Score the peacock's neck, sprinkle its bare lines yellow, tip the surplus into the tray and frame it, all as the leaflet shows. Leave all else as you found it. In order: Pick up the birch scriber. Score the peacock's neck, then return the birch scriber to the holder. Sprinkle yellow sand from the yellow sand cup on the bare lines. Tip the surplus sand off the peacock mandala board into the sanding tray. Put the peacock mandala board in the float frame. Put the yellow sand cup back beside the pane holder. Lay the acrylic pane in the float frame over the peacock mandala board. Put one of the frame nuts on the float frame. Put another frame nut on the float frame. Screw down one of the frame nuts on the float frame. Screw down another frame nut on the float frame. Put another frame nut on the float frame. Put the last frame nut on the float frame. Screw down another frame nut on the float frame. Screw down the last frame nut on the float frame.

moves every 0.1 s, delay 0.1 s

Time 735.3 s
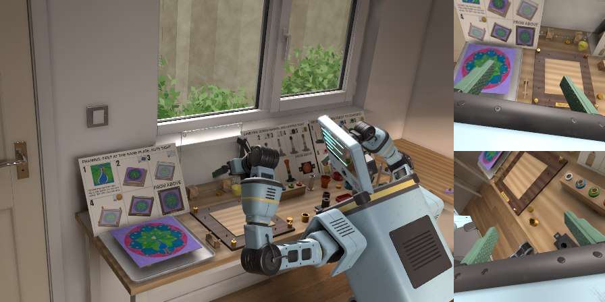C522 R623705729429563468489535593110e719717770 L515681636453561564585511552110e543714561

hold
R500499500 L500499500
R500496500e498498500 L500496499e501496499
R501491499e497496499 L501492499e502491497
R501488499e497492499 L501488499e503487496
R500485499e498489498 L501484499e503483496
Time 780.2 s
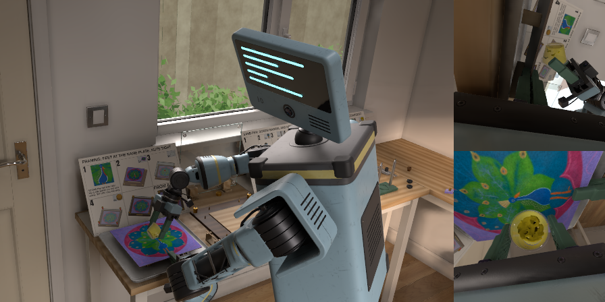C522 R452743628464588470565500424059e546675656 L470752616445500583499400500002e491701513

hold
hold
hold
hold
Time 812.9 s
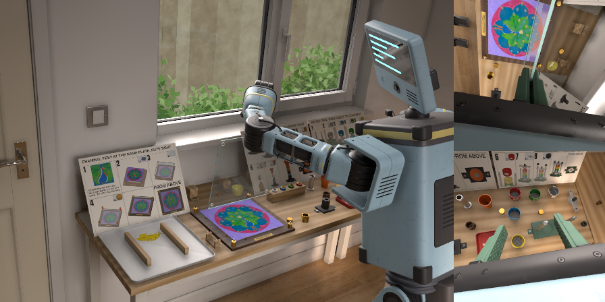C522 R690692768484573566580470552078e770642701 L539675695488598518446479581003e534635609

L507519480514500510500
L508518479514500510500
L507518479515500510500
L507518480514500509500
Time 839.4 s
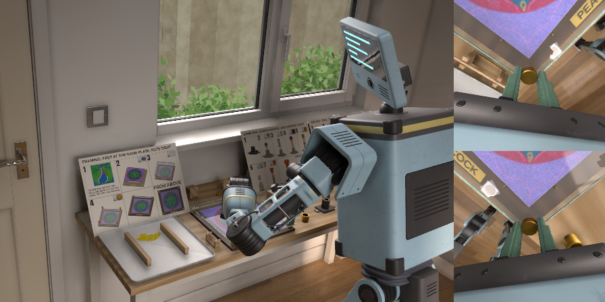C522 R585752683500600500513500599025e650669713 L527752644500600500575500434025e529696566

R500500499499557500500e504509499 L499499500500556500500e485483501
R500500499500557500500 L499499500500556500500
R500500499500556500500 L499499500500556499500
R501500499499556501500 L499499500500556500500
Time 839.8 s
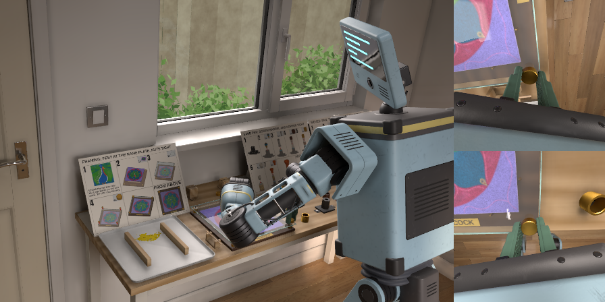C522 R585752683500600501583499557024e652674712 L527752644500600500502500400025e524690567

R500500500499557501500 L499499500500556500500
R500500500499557500500e505511497 L499499500500556500500
R500500500499557500500 L499499500500556500500
R500500500500556501500 L499499500500556500500
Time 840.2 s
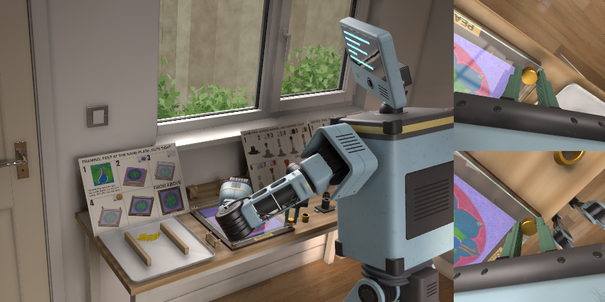C522 R585753683501600500597500476024e654679711 L527752644500600500427500432025e520686568

R500500500500556501500 L499499500500556500500
R500500500500556501500 L499499500500556499500e492487503
R500500500500557501500 L499500500500556499500
R500500500500556501500e505512494 L499500500500555500500
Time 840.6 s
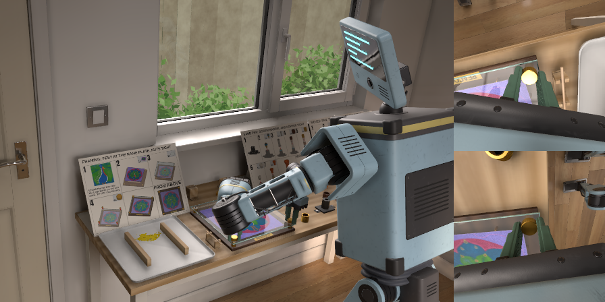C522 R585753683501600500548500412024e657685708 L527752644500600500400500508024e518681569

R500500500500556501500 L499500500500555500500
R501500500500556501500 L499500500500556500500
R501500500500556501500 L499500500500556500500
R501500500500556500500e504513490 L499500500500556499500
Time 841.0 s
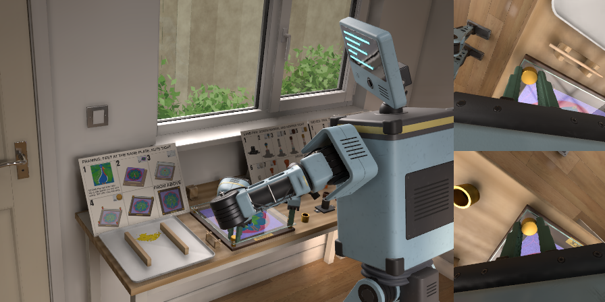C522 R585753683500600500467500405024e659692704 L527752644500600500438500578024e516678570

R501500500500556500500 L499500500500556499500
R501500500499555500500 L499500500500555500500
R501500500499556500500 L499500500500555500500
R501500501500556500500e503514486 L499500500500555500500
